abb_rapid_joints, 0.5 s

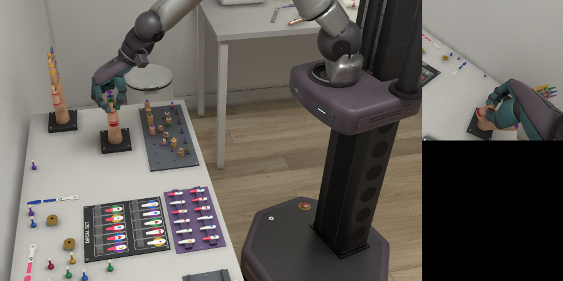R joints 31 39 21 90 -40 19 32, 646 -165 927, 0 -1 -100, 95 -30 1, 10, tips 14 33 124, 24 56 126, 6 58 125, -10 41 57, -22 42 51. Torso joints 653. Base. Camera 923 954 1629, -37 -72 -58, -89 45 1
MoveAbsJ [31.5,39.3,20.8,89.5,-39.9,19.0,32.0], vmax, fine, tool0;
g_MoveTo 9.5;
Set_thumb [13.9,32.8,124.1];
Set_index [24.2,56.3,125.6];
Set_middle [6.0,58.5,124.9];
Set_ring [-10.2,41.0,57.0];
Set_little [-22.1,41.8,50.9];
Set_torso [652.8];
Set_base [0.0,0.0,0.0];

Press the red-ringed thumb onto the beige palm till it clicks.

MoveAbsJ [31.8,38.7,21.2,89.7,-39.6,19.3,31.6], vmax, fine, tool0;
g_MoveTo 0.0;
Set_thumb [15.2,41.0,122.0];
Set_index [22.4,51.7,123.7];
Set_middle [5.9,55.1,123.1];
Set_ring [-10.4,41.4,57.0];
Set_little [-21.7,41.8,50.8];
